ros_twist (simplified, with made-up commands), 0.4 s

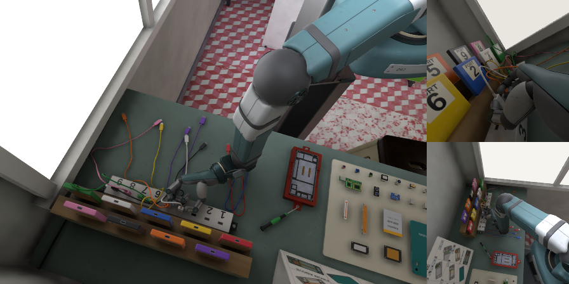R 288 -510 855, 82 -52 -23, -52 -85 8, 9, tips 17 30 106, 18 64 108, 6 43 74. Base. Camera 452 -503 1599, -43 15 -89, 18 98 7

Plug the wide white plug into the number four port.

twist: {linear: {x: 0.002, y: 0.001, z: 0.025}, angular: {x: 0.13, y: -0.08, z: -0.01}}
gripper: {position: 0.009}
thumb: {thumb_x: 0.000, thumb_y: 0.000, thumb_z: 0.000}
index: {index_x: 0.001, index_y: -0.004, index_z: 0.000}
middle: {middle_x: 0.000, middle_y: 0.000, middle_z: 0.000}
cmd_vel: {linear: {x: 0.000, y: 0.000}, angular: {z: 0.000}}
